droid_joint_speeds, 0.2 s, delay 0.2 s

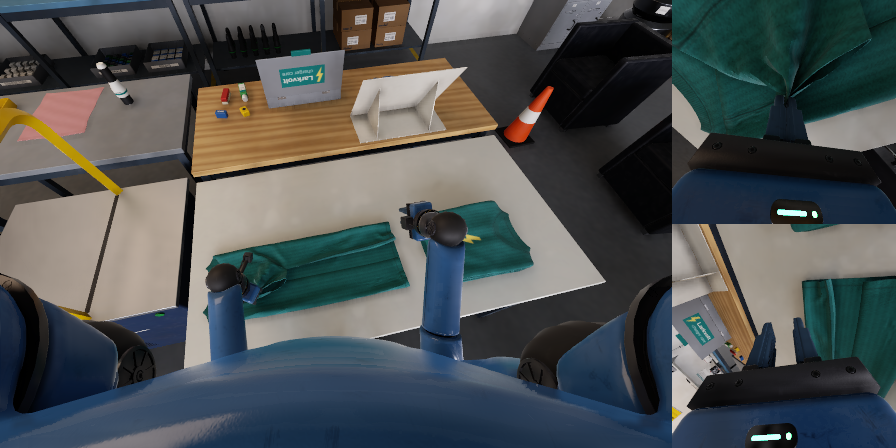R joints 4 -7 129 10 -83 -103, 500 -206 226, 63 13 -77, -75 -15 -64, 28. L joints 15 -22 118 2 -92 145, 307 266 50, 7 -2 -100, -35 -94 0, 4. Torso joints 764. Base. Head 0 60. Camera 97 0 873, 50 0 -87, 0 -100 0

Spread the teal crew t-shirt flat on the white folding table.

[0.00, 0.00, 0.00, 0.00, 0.00, 0.00, 0.71, -0.01, -0.05, 0.02, -0.02, 0.00, 0.20, 0.94, 0.000, 0.000, 0.000, 0.00, 0.00, 0.00]
